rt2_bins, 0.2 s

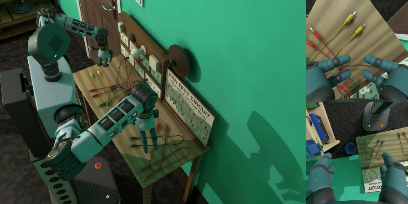R 315 -354 436, 0 0 -100, 0 100 0, 112, tips 19 -66 131, 19 66 131, -19 66 131, -19 -66 131. L 349 413 106, 1 2 -100, 60 80 2, 24, tips 19 20 109, 19 -20 109, -19 -20 109, -19 20 109. Base. Camera 103 -936 1382, 24 59 -77, 93 -36 2

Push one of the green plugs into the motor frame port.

0 128 128 128 128 128 128 0 128 128 128 128 128 128 128 128 128 128 128 128 122 98 120 131 131 63 200 128 128 128 128 128 128 128 128 128 128 128 128 128 128 128
